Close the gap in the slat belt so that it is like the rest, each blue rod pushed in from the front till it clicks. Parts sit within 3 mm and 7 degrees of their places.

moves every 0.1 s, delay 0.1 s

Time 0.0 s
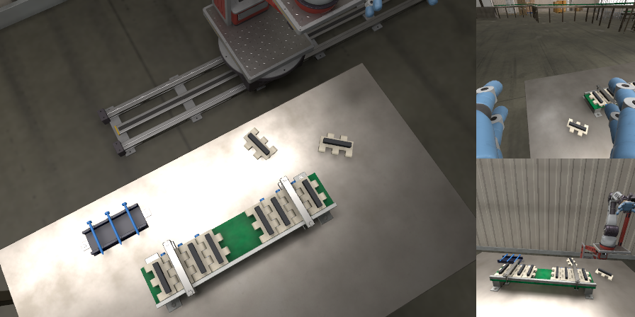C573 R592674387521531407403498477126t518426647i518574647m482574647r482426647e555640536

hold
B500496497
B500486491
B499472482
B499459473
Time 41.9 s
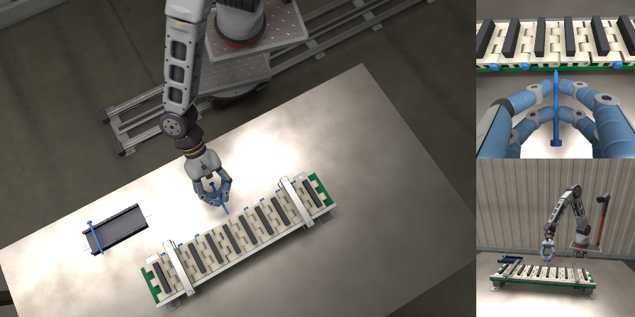C573 R487757297536569437413500451004t518490646i518510647m482508642r482491643e483641393

R504500493
R505500491
R506500489
R507500487
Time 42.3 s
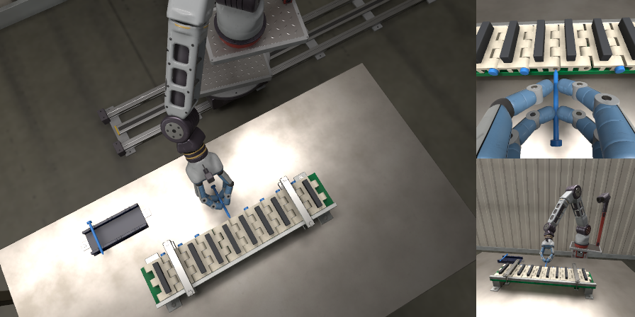C573 R489757293536570438413501451004t518490646i518510647m482508642r482491643e484642391

R508500486
R507500487
R506500490
R504500493
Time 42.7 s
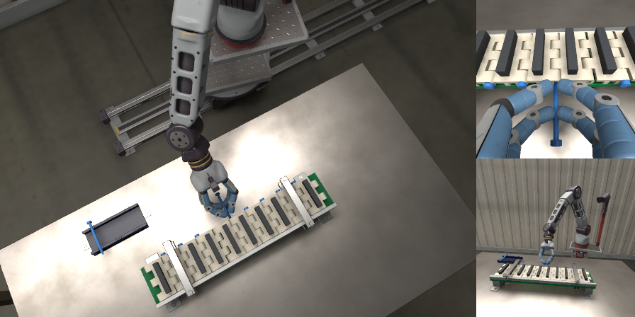C573 R492757288536570438413501451004t518490646i518510647m482508642r482491643e486644388

R502500496
hold
hold
hold
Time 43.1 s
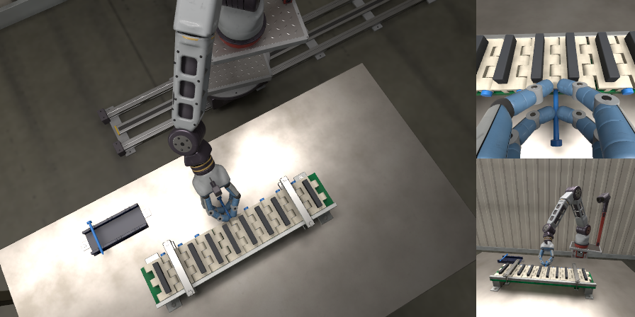C573 R493757286536570438413501451004t518490646i518510647m482508642r482491643e486644388

Rt500506499i500494498m500507500r500493499
Rm500507499
Ri500495498r500493499
Rt500502499m500509500r500491500
Rm500511503r500490503
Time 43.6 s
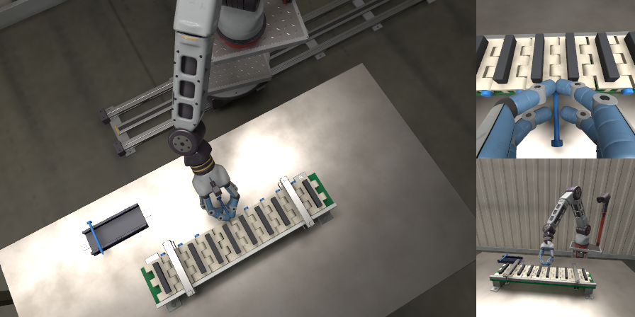C573 R493757286536570438413501451000t518494646i518507646m482515641r482485642e486644388

Rm500507504r500494504
Rm500502503r500498503
Rm500500502r500499502
hold
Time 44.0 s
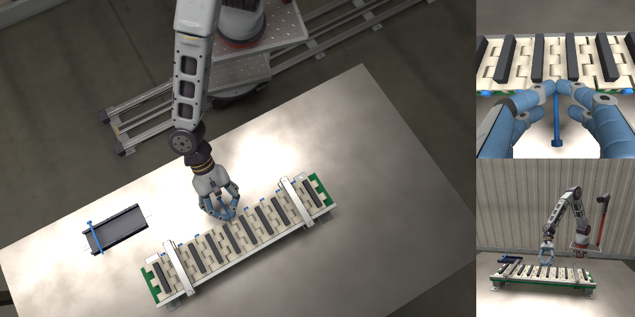C573 R493757286536570438413501451000t518494646i518507646m482523646r482477646e486644388

Rm500501501r500499501
Rr500500501
Rm500500501
R499500502
R495500509500500501500
R490500517
R484500528
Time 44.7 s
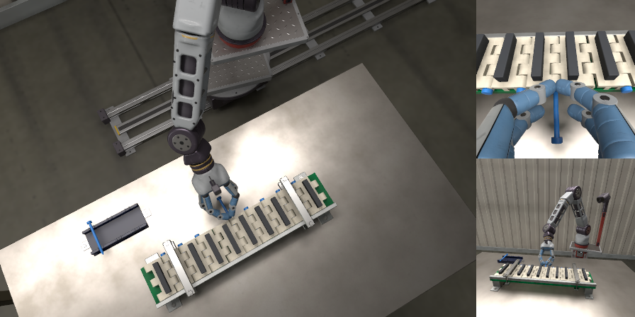C573 R491757289535570438413500451000t518494646i518507646m482523647r482477647e485643390

R480501535
R480507535500501500500
R485515527
R493517512
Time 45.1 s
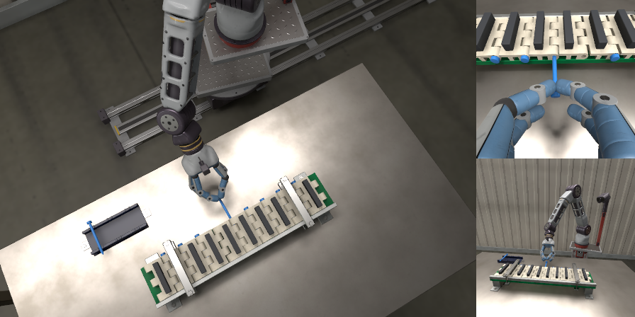C573 R483759303535570437413500451000t518494646i518507646m482523647r482477647e481640395

R502514498
R507507489
R509501485
R511498482
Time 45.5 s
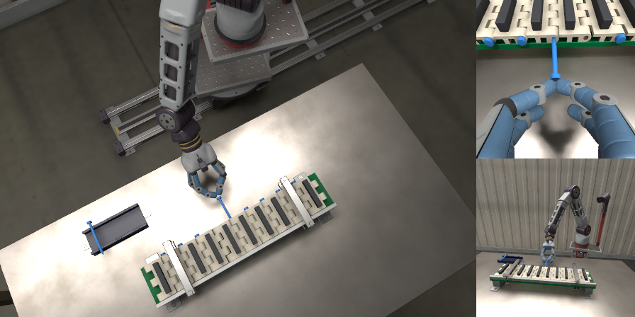C573 R484763302535570437413500451000t518494646i518507646m482523647r482477647e481642392

R512498479
R512499479
R510499481
R508499485
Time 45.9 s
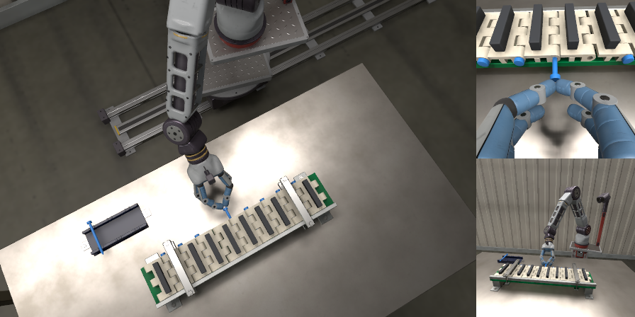C573 R489763293535570438413500451000t518494646i518507646m482523647r482477647e484645387

R506500489
R505500491
R504500493
R504500494i500496498
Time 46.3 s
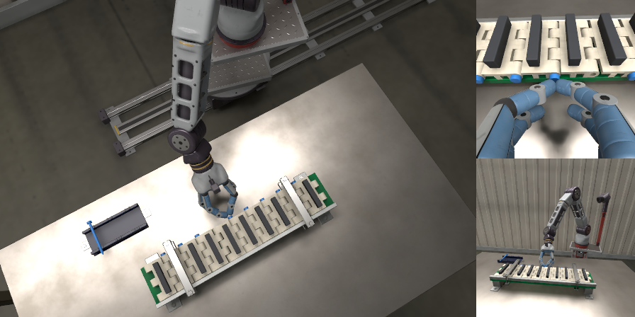C573 R491763289535570438413500451000t518494646i518507645m482523647r482477647e485646386

R504500492t501504498i500494497
Rt501506498i500492497
Rt502508497i500489496
Rt503509497
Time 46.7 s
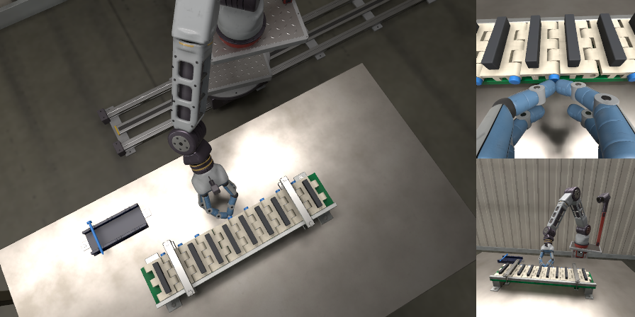C573 R491763289535570438413500452000t518494645i518507645m482523647r482477647e485646385

Rt504510497i500489497
R504498493t501508498i500492498
R499492498t501502499i500497499
R490485502t500499499i500500499
R471483502t500498499i500501499m500501500r500499500
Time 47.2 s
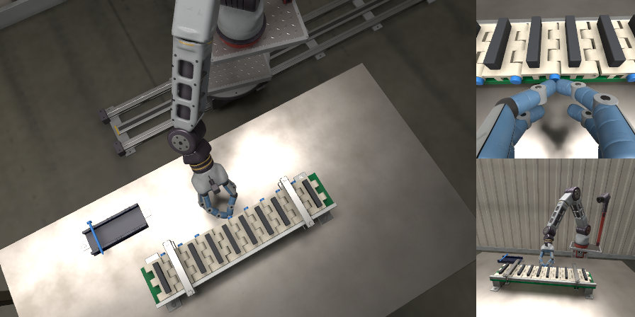C573 R491760289535570437413500451000t518495646i518507646m482523647r482477647e485644388

R452486500t500491500i500509500m500504500r500496500
R442493494t500486501i500513501m500508500r500492500
R439499489t500487501m500506500r500494500
R439503487i500508501m500503500r500497500
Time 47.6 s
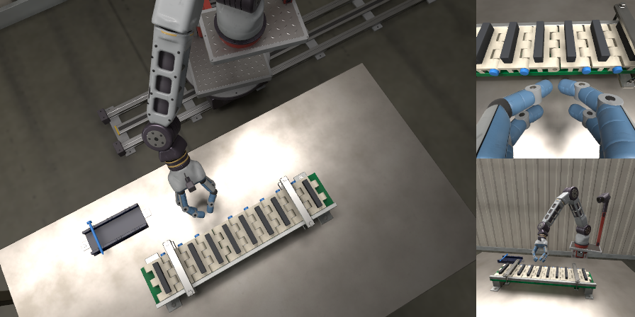C573 R471756288535570438413500451016t518483646i518516646m482528647r482472647e474647388

R439502487m500499500r500501500
R440502486m500498500r500502500
R439502485m500497500r500503500
R439503485m500497500r500503500
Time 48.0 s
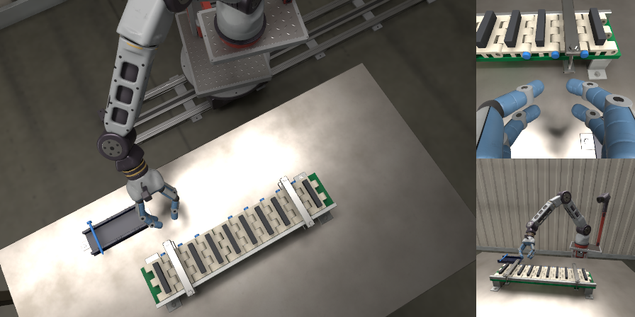C573 R448757283535570438413500451026t518479646i518521646m482528647r482472647e463654385

R439503486500501501500m500497500r500503500
R440502486m500497500r500503500
R441502486m500497500r500503500
R447503488500500500500m500497500r500503500
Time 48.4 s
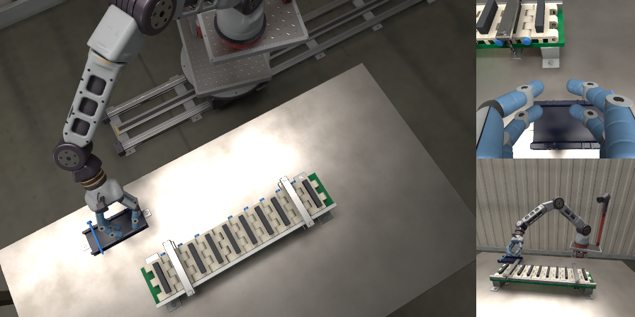C573 R422758277534570438413500451026t518479646i518521646m482525647r482475647e450666381

R456502490
R468501492
R478501495
R489500497
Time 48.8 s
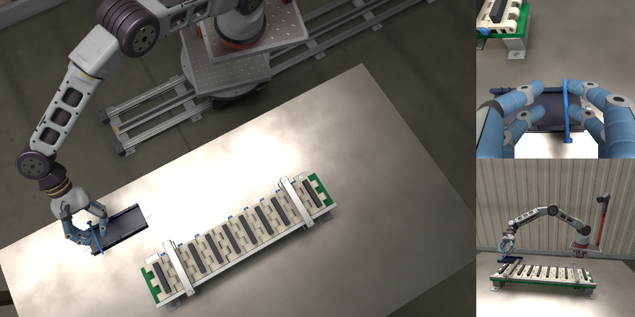C573 R402759272535571438413500451026t518479646i518521646m482522647r482478647e438683377

R496500499
hold
hold
R501503500
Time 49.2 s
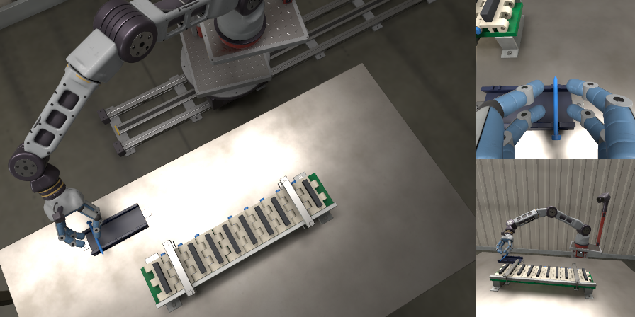C573 R400759272535571438413500451026t518479646i518521646m482522647r482478647e437684377

R501507499
R501511499
R500512499
R500511500
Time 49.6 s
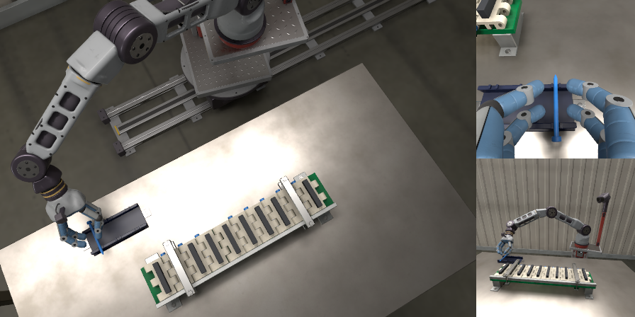C573 R400762271534571438413500451026t518479646i518521646m482522647r482478647e437686376

R500510500
R500508500501501500500
R500506499
R500502500500500500500
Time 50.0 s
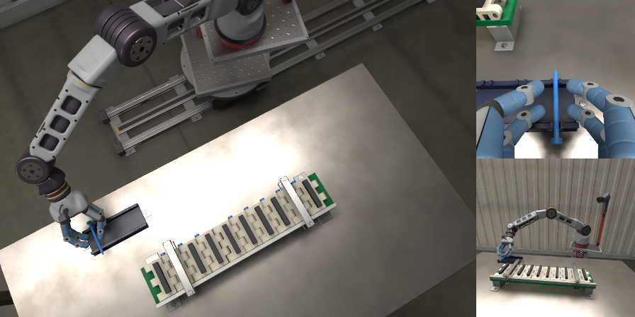C573 R400766271534571438412500452026t518479646i518521646m482522647r482478647e437687376

R500501500
hold
hold
Rt500512500i500493501m500489498r500511498
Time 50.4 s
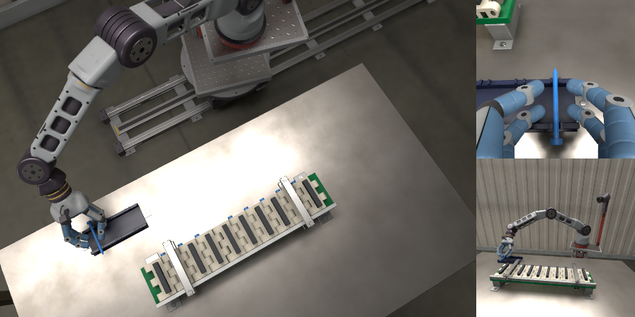C573 R400766271534571438412500452026t518479646i518521646m482522647r482478647e437687376

Rm500485495r500515495
Ri500493501m500485495r500515495
Ri500492499m500486494r500514494
Rm500487494r500513494
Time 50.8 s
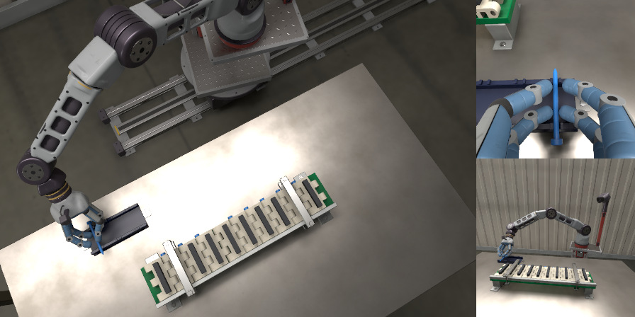C573 R400766271534571438412500452008t518490646i518515647m482510643r482490643e437687376

Rm500486493r500514493
Ri500498500r500513493
hold
hold
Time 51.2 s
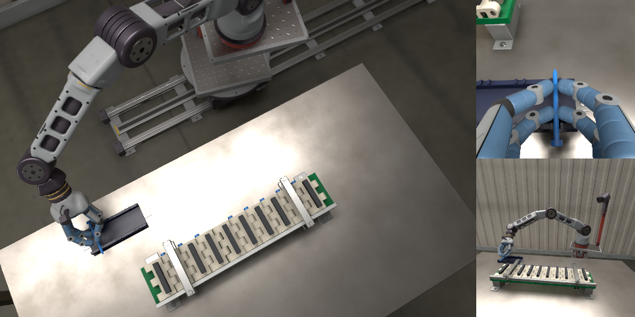C573 R400766271534571438412500452003t518491646i518510646m482509643r482491642e437687376

R501492501
R505484502
R519478506
R535478510
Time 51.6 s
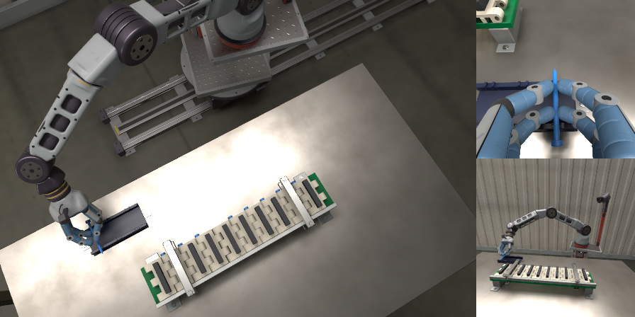C573 R401762272534571438412500452003t518491646i518510647m482509643r482491642e439681377

R550483515
R559494518500500500500
R563499520
R563500520
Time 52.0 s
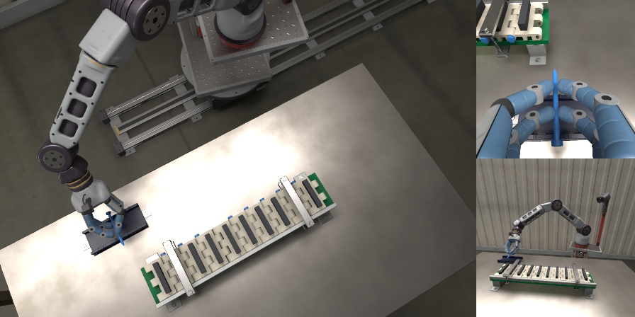C573 R423757278534570437412500452003t518491646i518510647m482509643r482491642e453662383

R563501519
R562501519500500499500
R562501520
R561501519
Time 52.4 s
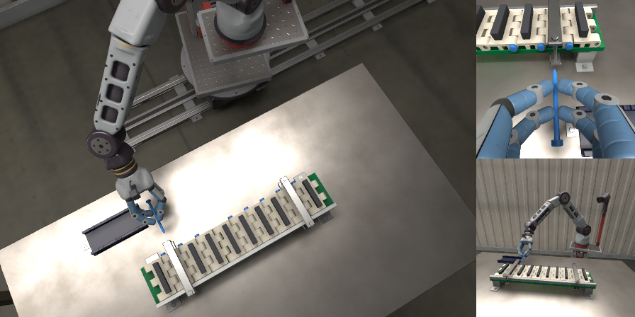C573 R450757287534570437412500453003t518491646i518510647m482509643r482491642e467650388

R555501515
R546500511
R533500503
R521500495
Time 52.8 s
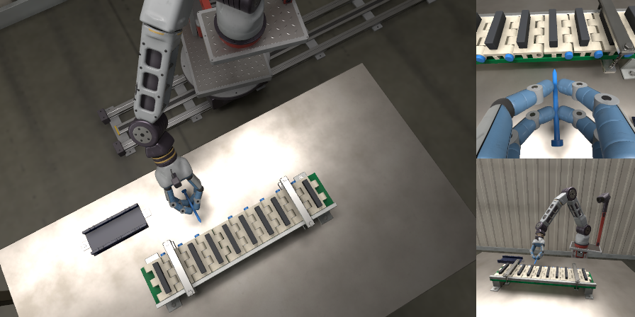C573 R470757292534570437412500453003t518491646i518510647m482509643r482491642e476645391

R509500494
hold
hold
R501500498
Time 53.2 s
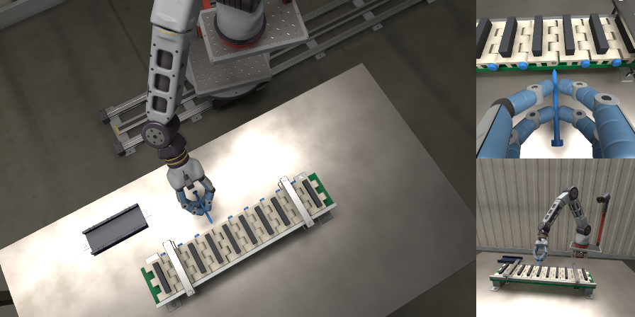C573 R476757291534570437412500452003t518491646i518510647m482509643r482491642e478644390

R503500496500501500500
R505500493
R505500491
R506501488
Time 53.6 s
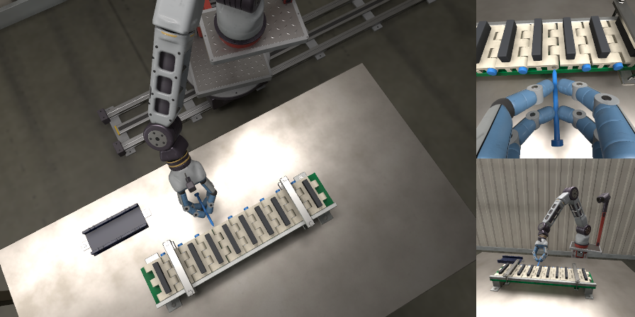C573 R477757288534570437412500453003t518491646i518510647m482509643r482491642e479645389

R508500487
R508500486
R507499487
R506500489
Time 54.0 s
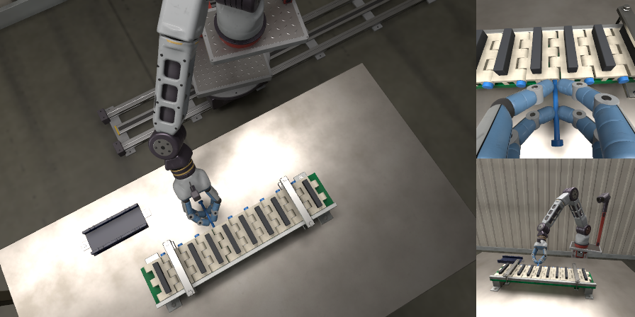C573 R480757282534570437412500453003t518491646i518510647m482509643r482491642e481647386

R504500493
hold
R500500499
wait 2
Rt500505499i500495498m500506500r500493500
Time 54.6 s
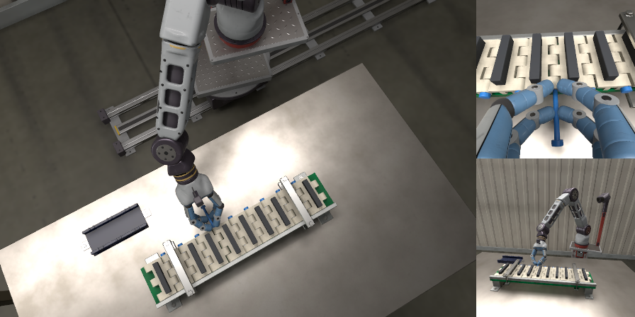C573 R482757280534570437412500453003t518491646i518510647m482509643r482491642e481647384

Rm500507499r500493499
hold
Rm500507499r500492499
Rm500510503r500490503
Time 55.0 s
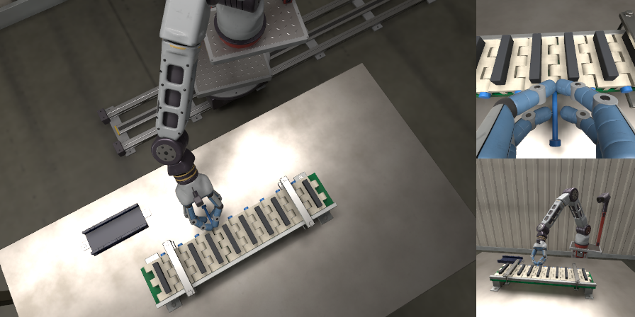C573 R481757280534570437412500453000t518494646i518507646m482515642r482485641e481647384

Rm500507504r500494504
Rm500503503r500498503
Rm500501503r500499503
hold
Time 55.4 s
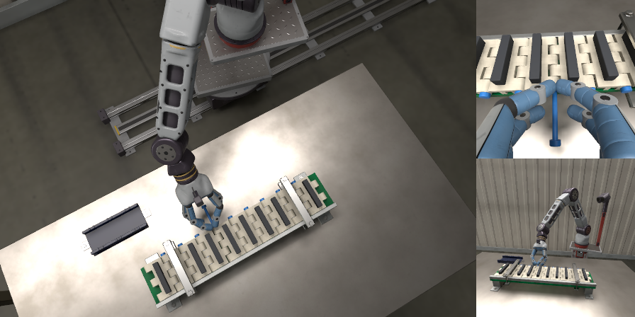C573 R481757280534570437412500453000t518494646i518507646m482523647r482477646e481647384

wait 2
R496500509
R491500518
R484499529
R482501536500499500500
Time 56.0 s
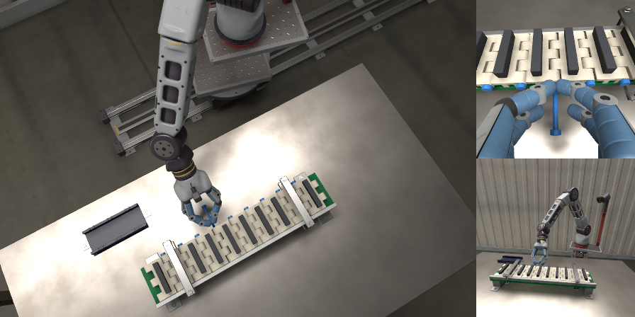C573 R479757285533570437412500453000t518494646i518507646m482523647r482477647e479645388

R482507535
R486514527500499500500
R494515513
R501513498
